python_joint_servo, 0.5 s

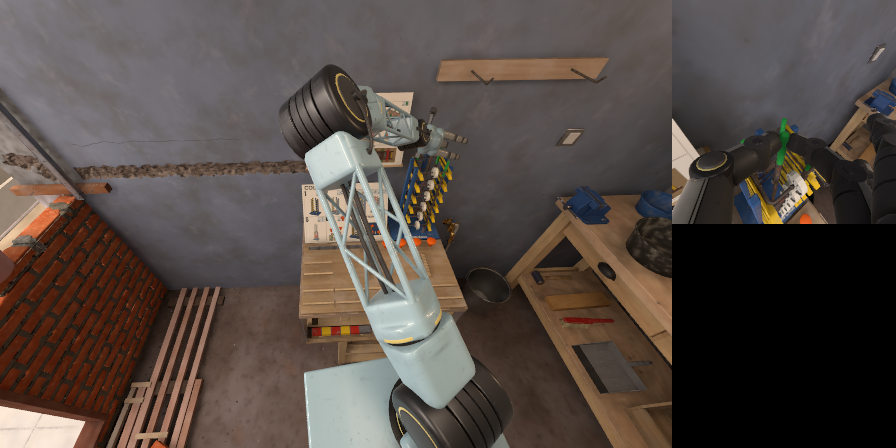R joints -26 49 -58 101 16 -3 117, 874 -338 533, 58 -66 -48, -72 -69 7, 3, tips 0 -14 175, 30 100 175, 0 12 177, -30 95 176. Torso joints 728. Base. Camera 19 190 1078, 67 -11 -74, -16 -99 0
arm.servo_j([-0.456, 0.854, -1.013, 1.762, 0.280, -0.055, 2.042])
arm.gripper.move(0.003)
arm.move_thumb(0.000, -0.014, 0.175)
arm.move_index(0.030, 0.100, 0.175)
arm.move_middle(0.000, 0.012, 0.177)
arm.move_ring(-0.030, 0.095, 0.176)
torso.move(0.728)
base.move(0.000, 0.000, 0.000)

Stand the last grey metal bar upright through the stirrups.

arm.servo_j([-0.437, 0.884, -0.977, 1.768, 0.300, -0.077, 2.043])
arm.gripper.move(0.000)
arm.move_thumb(0.000, 0.017, 0.158)
arm.move_index(0.030, 0.099, 0.175)
arm.move_middle(0.000, -0.034, 0.145)
